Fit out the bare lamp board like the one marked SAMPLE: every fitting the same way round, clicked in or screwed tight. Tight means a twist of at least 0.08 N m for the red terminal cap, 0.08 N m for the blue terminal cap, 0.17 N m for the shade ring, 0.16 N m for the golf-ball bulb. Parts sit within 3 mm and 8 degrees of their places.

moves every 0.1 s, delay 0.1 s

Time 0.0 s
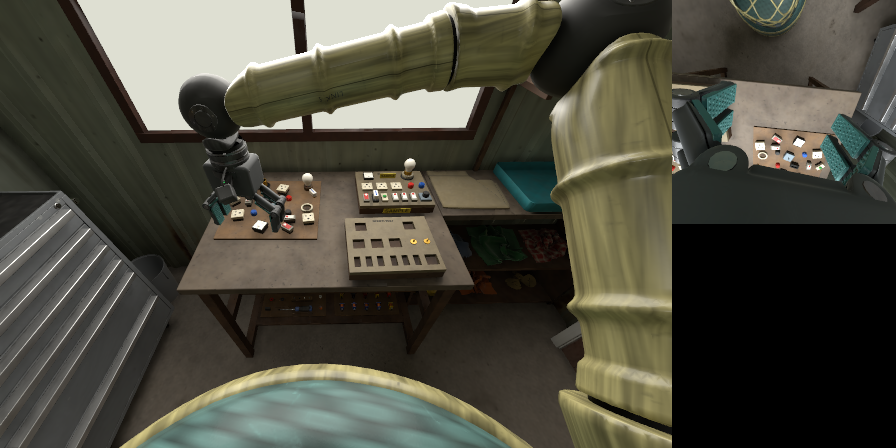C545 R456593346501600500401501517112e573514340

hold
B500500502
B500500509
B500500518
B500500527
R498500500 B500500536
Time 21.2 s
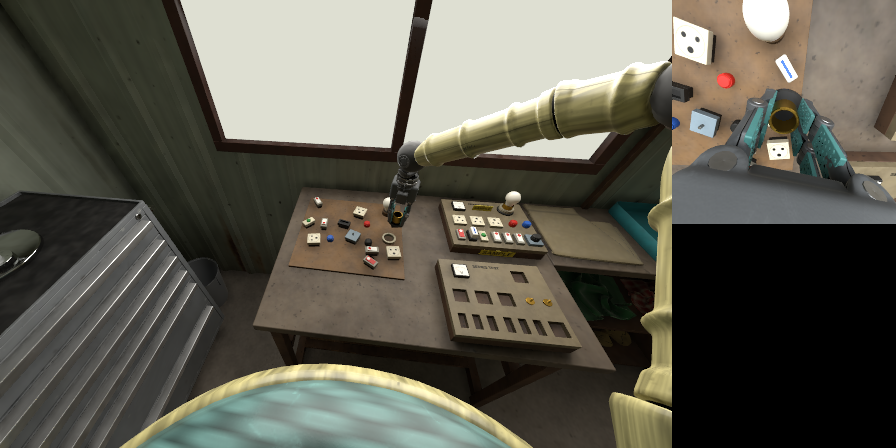C545 R556649408499600501593501462031e612522331

R553497466499503499500
R553498466500504499500e536488464
R553498466500504500500e535490463
R554497466499503500500
R554497466499503499500
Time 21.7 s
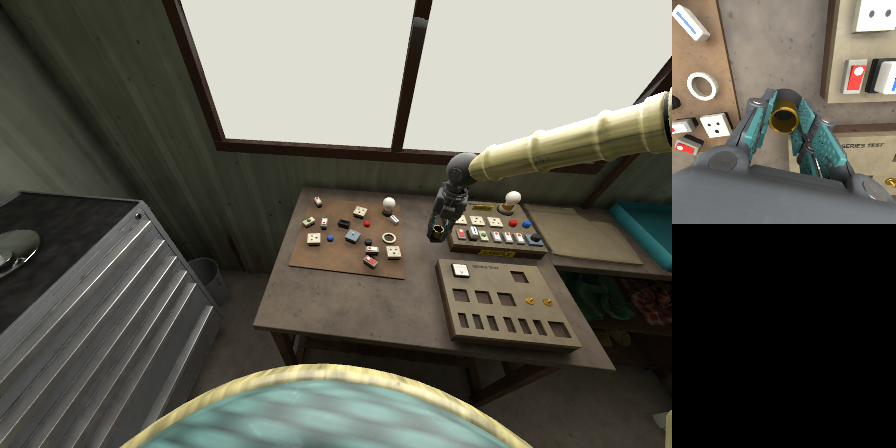C545 R585648390499600501590501457030e634516312

R554498466499503499500
R553498465499503499500
R553497465499503499500
R554497466500504499500
R554498466500503499500
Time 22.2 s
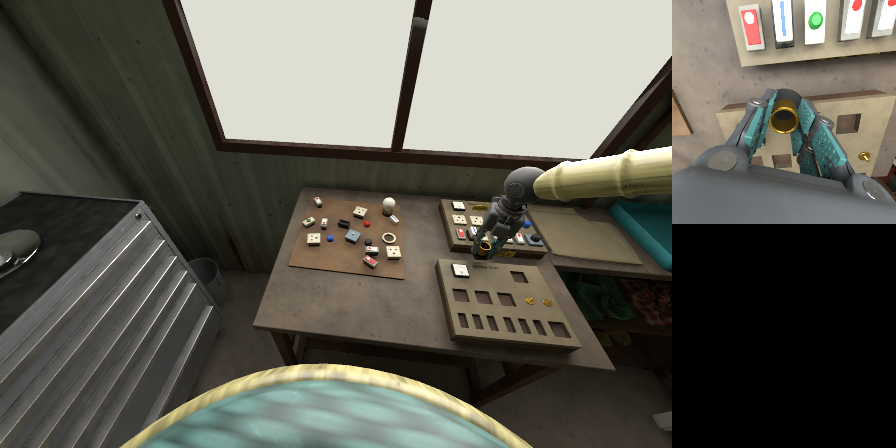C545 R617647369500600501587501451030e658516282

R551499467499503499500
R545500471499503499500
R531505481
R516510490
R506508497
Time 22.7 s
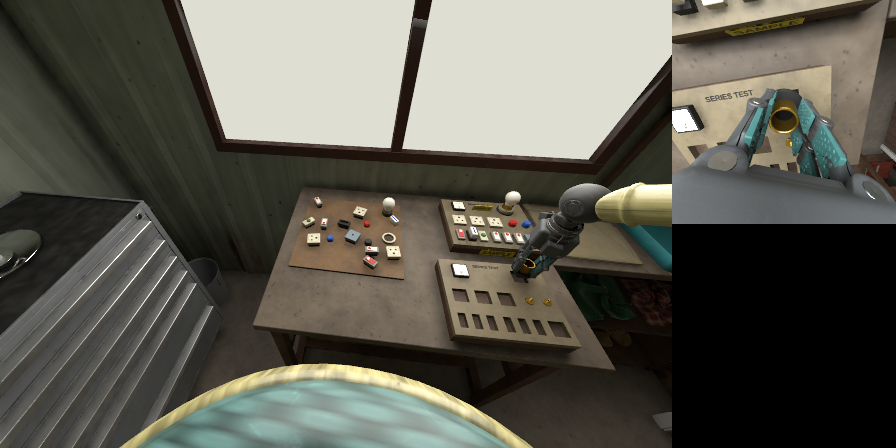C545 R636648357500600501585501448030e667521264

R502503499500501500500
R501499499500501500500
hold
R499499501
hold
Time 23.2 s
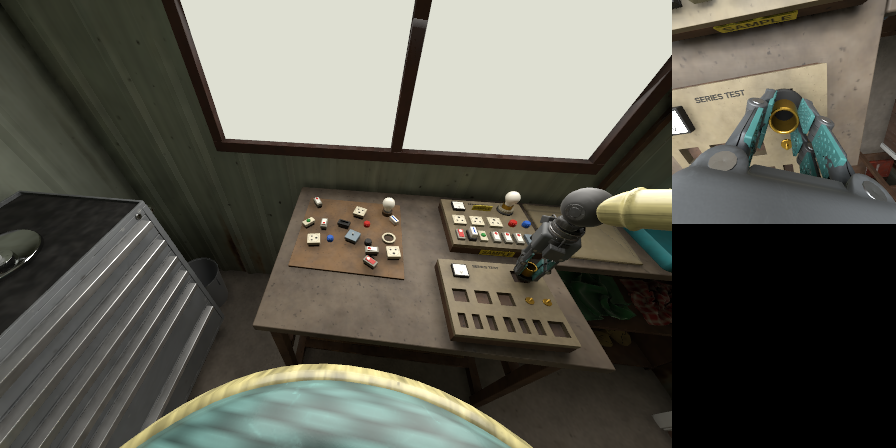C545 R638650356500600500585500447030e668522263

R498499501
R498499501
hold
hold
hold
R498502500
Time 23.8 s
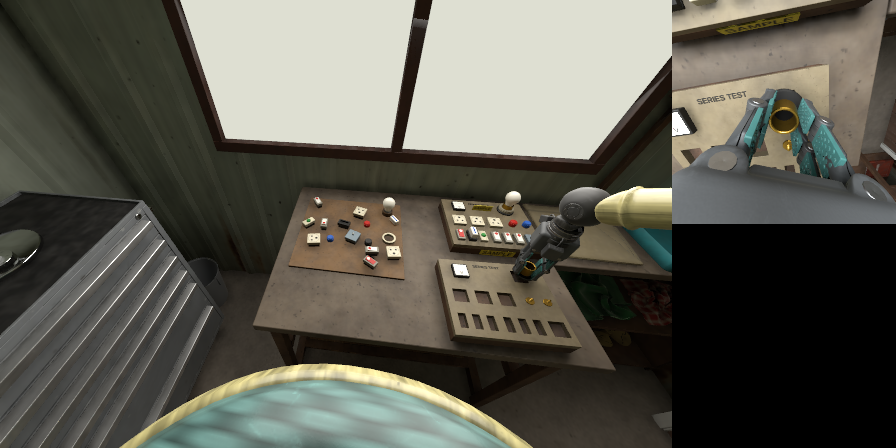C545 R637650357500600500585500447030e668521264

R497504500500499500500
R498507500
R500509500
R500512500
R499515501
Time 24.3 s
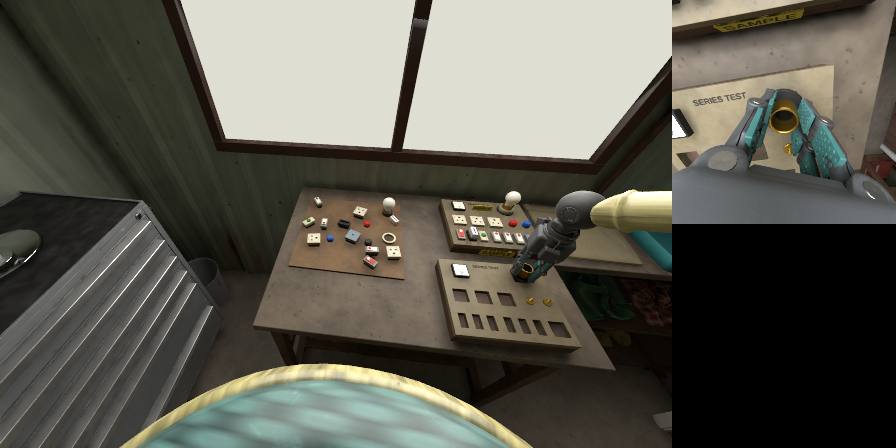C545 R637653357500600500585500448031e668523267

R499517501
R499518501
R499516500
R499513500
R499505500
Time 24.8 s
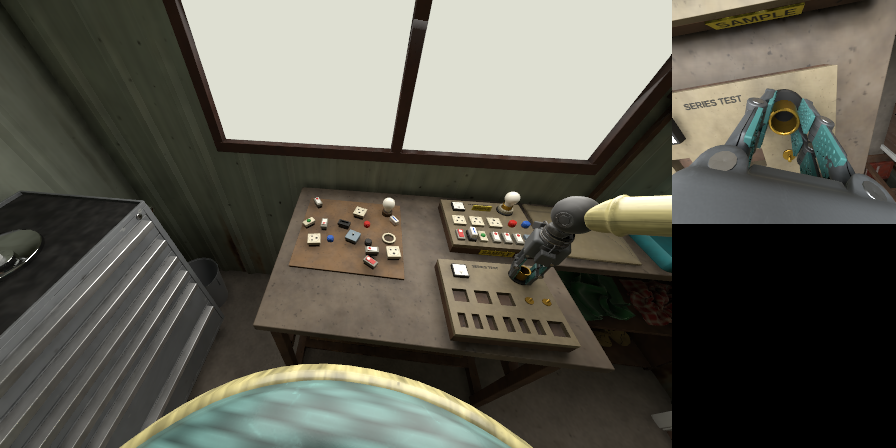C545 R637656357501600500585499447031e668524269

R499497500
R499496500
hold
R498496501
R499496500
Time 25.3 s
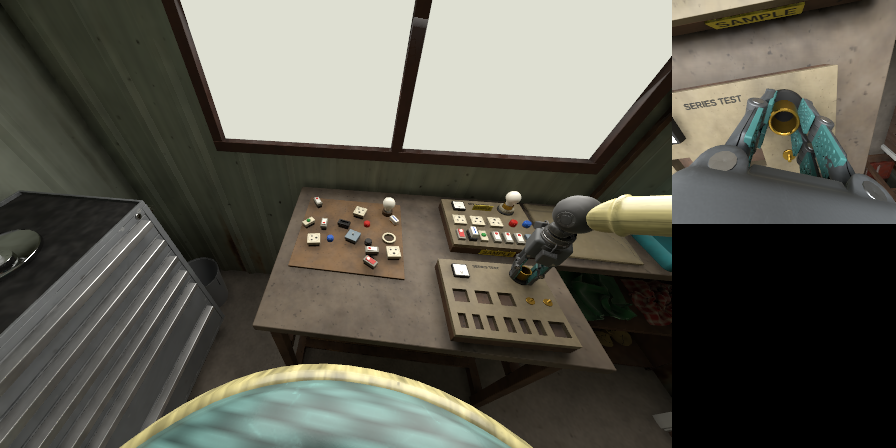C545 R637656356500600500585500447030e667523267

R499496500500500500512
hold
R499496500
hold
R499499500
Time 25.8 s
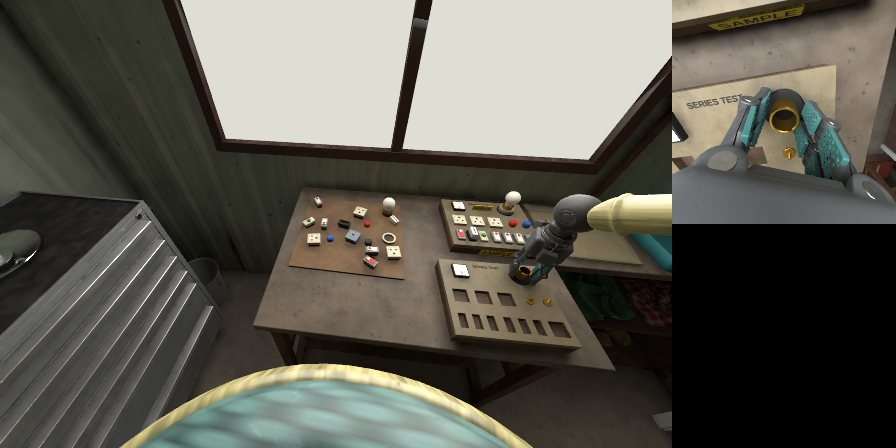C545 R637655357500600500585500447043e668523267

R499492501
R498483501
R493470501500502500500
R486463503500504500500
R471473509500509500500
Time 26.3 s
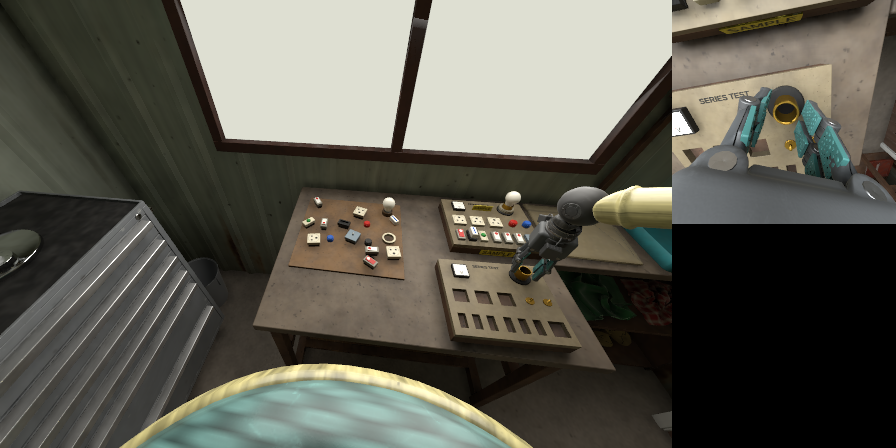C545 R636648357500600500584500446043e667520264

R457490514500514500500
R448504517500516500500
R445509517500517500516
R444512515500518501500
R444512516500519501500
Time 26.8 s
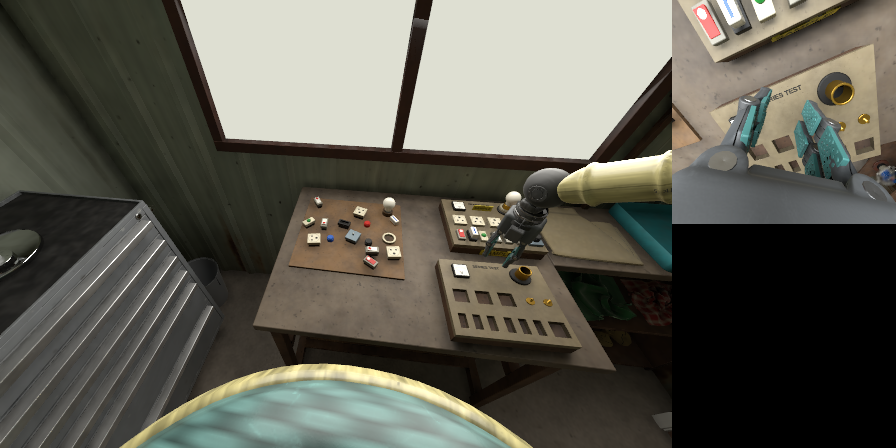C545 R610643365501600500566499425051e650508285

R443512518500518501500
R443512518500518501500
R443512517501518501500e452492544
R443512517501518501500
R443512517500518501500
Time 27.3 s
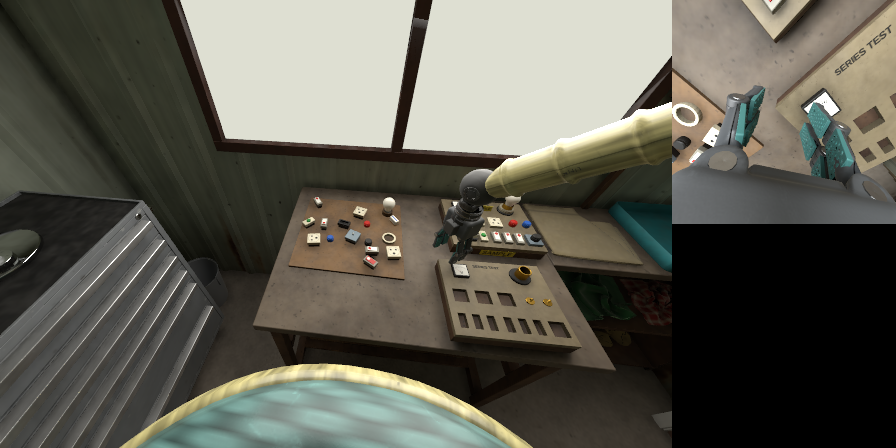C545 R582649373500600500539500408059e630504306

R445512517500518501500
R447512516501517501500
R452510515501515500500
R465509511500511500500
R480508507500507501500
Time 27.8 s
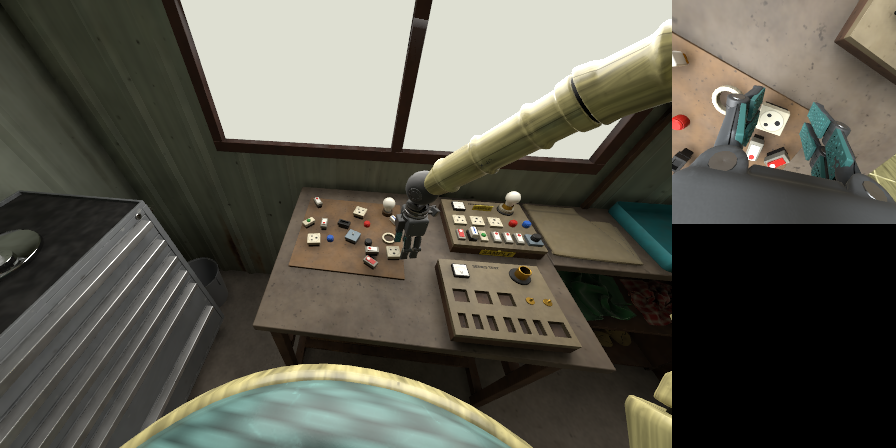C545 R553656382501600500507500400059e602504325

R493505502
R499501500
hold
hold
hold
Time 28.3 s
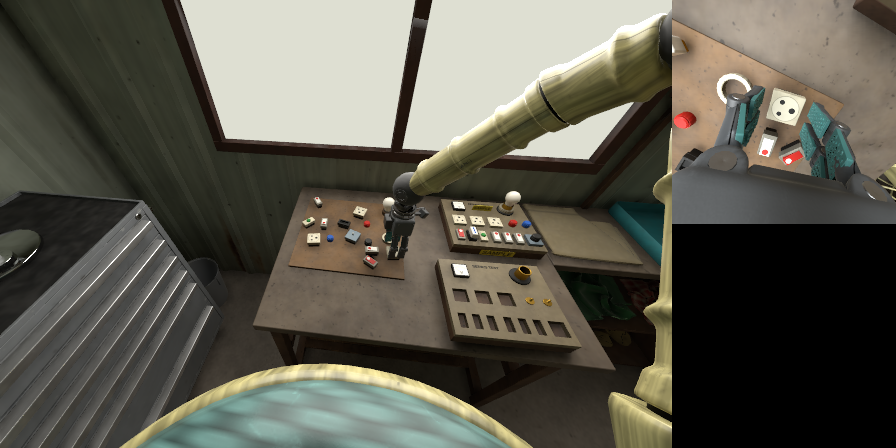C545 R548658383500600500501500400059e598506328

hold
R501500499
R502500499
hold
hold
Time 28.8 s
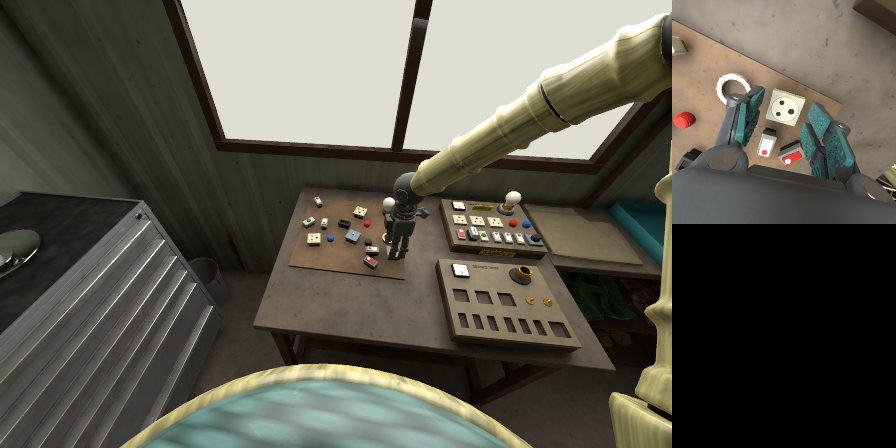C545 R549658383500600500501500400059e598506328

hold
R499507499
R499514498
R499511499500501500500
hold
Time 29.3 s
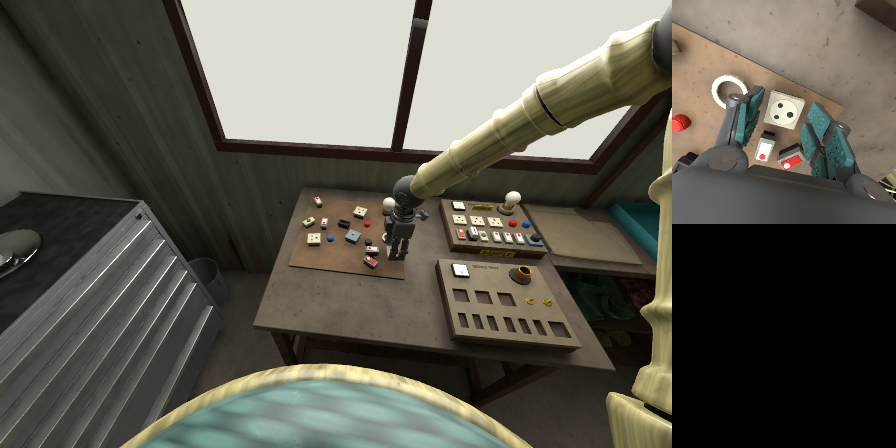C545 R549661383500600500501500400059e597507330

hold
R500500500500500500473
hold
hold
hold
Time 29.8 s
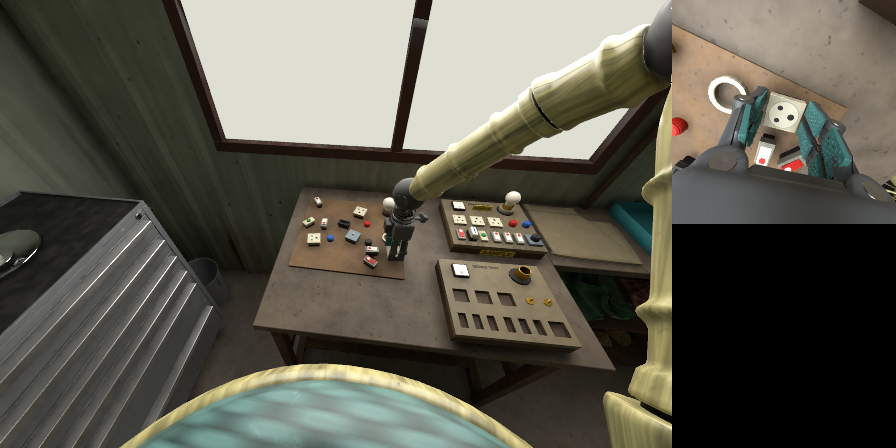C545 R549662383500600500500500400044e597508330

hold
hold
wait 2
R499500499
hold
R499500500
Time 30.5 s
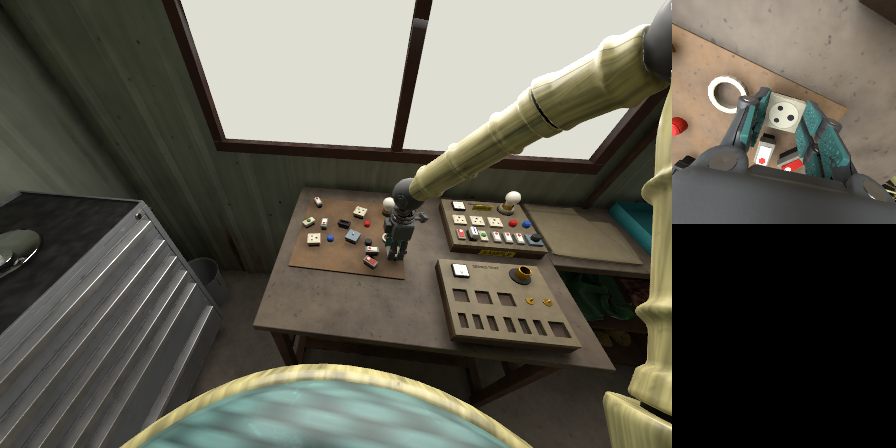C545 R548662383500600500500500400044e597508330

hold
hold
R500492500
R501483499500498500500
R504479494501490500500
R509481490501480500500
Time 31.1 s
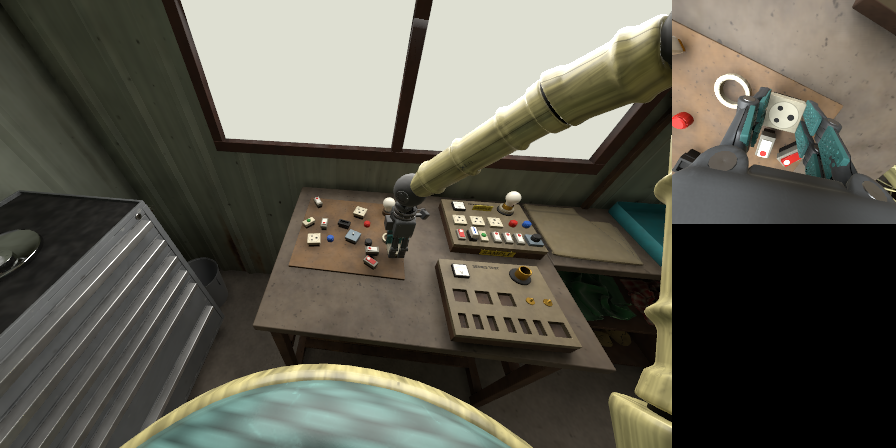C545 R549657382500600500504500400044e598506328

R515486485500468499500
R519492480499458499500
R522494477500453500500
R522494476500451500500e544508476
R522494476500451499500e540508476
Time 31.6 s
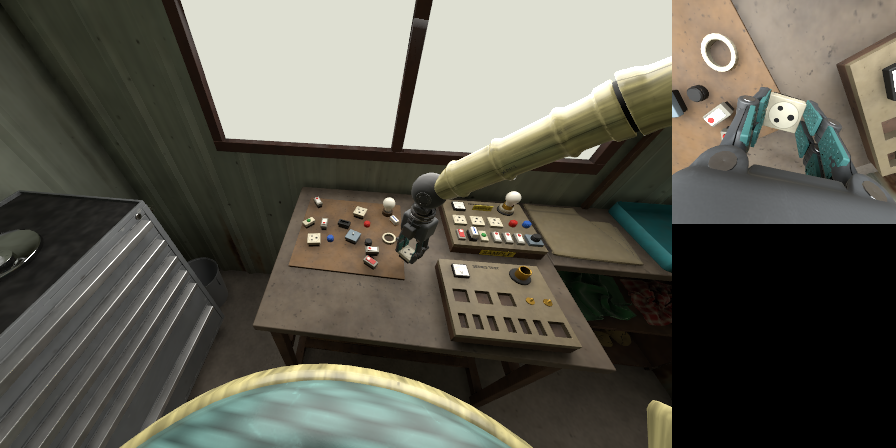C545 R558651372500600501569501428044e617506318

R522494476500451499500e539510475
R522494477499451499500
R522494477499451499500
R522494476500451500500
R521494476500451500500
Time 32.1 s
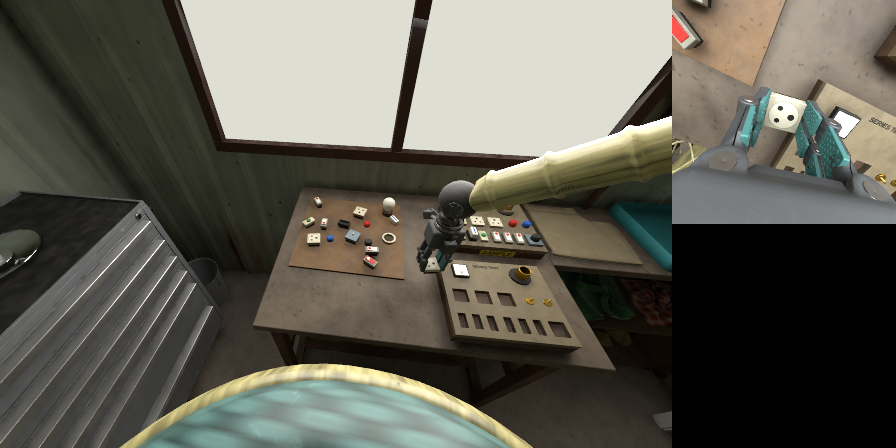C545 R570648359500600500599500513044e638511304

R522494476500451499500
R522494477500451499500
R521494477499452499500
R520495478499454499500
R517501481500460499500
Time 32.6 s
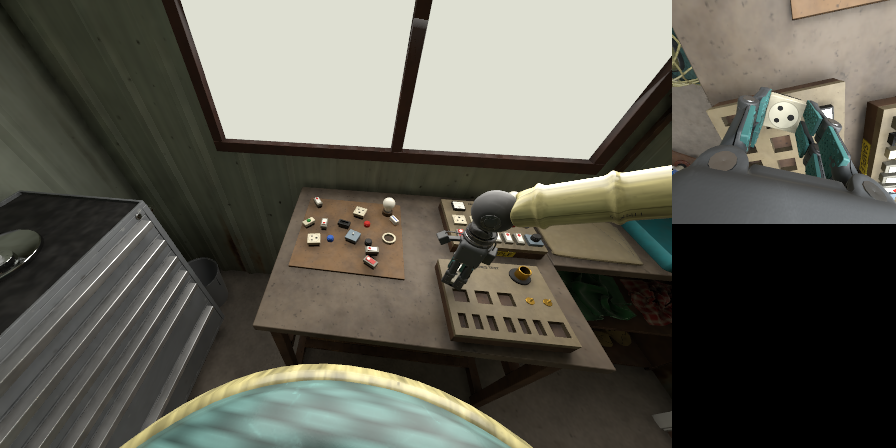C545 R584645345500600500541500591044e659519281

R514507485500468499500
R508513491500480499500
R503516496499491500500
R500511499
hold
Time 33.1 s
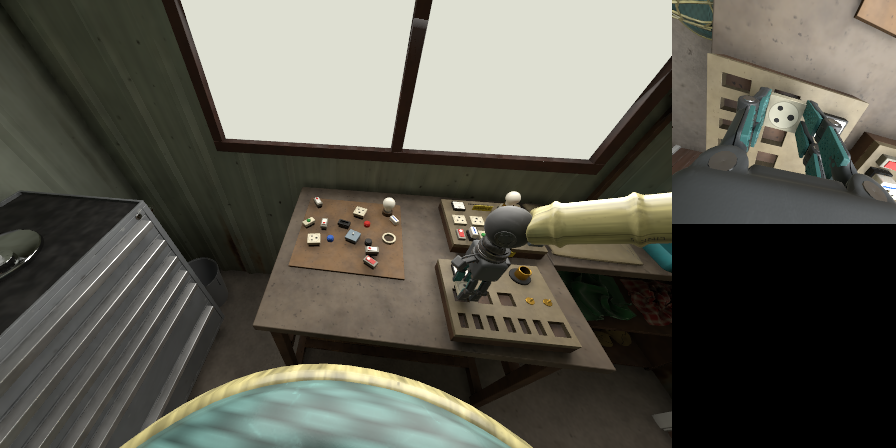C545 R588650341500600500509500600044e663523278

hold
hold
R500502500
R501504501
R500506501
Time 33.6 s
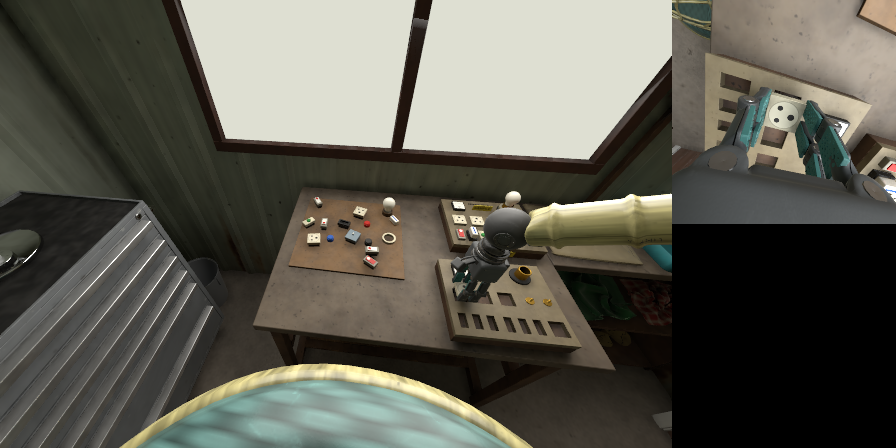C545 R588652341500600500509500600044e663524279

R500508500
R500512500
R499514500
R499514500
R500515500
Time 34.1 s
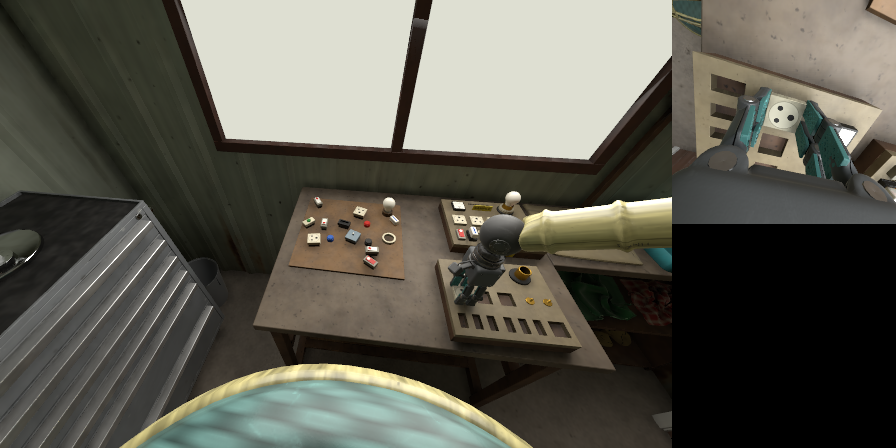C545 R588656341500600499510500600044e663526282

R500516500
R500514500
R500507500
R500499499
R500497499
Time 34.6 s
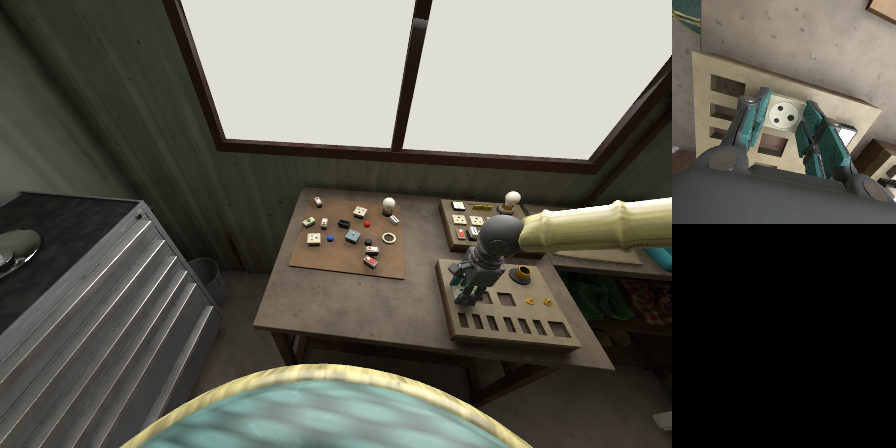C545 R588656341500600500510500600044e662525281

R500497500
hold
R500497500
R500497499500500500511
hold
hold
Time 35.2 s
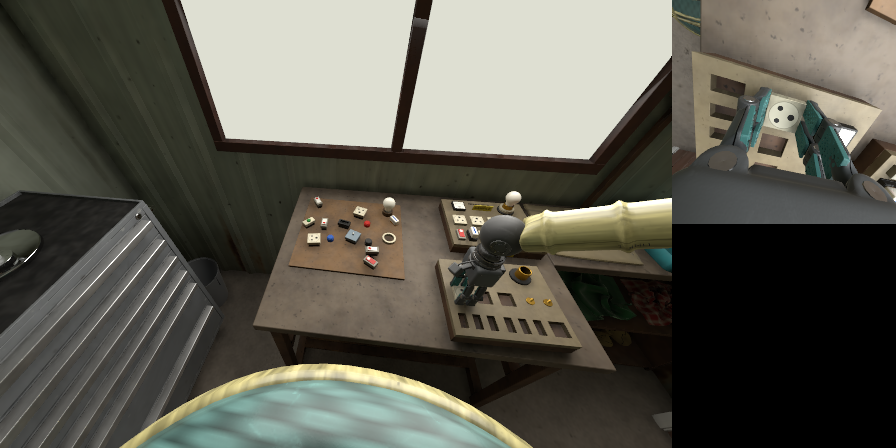C545 R588656341500600500510500600044e662525281

R500499500
R499499501
R498492502
R496485505
R487487517500501500500
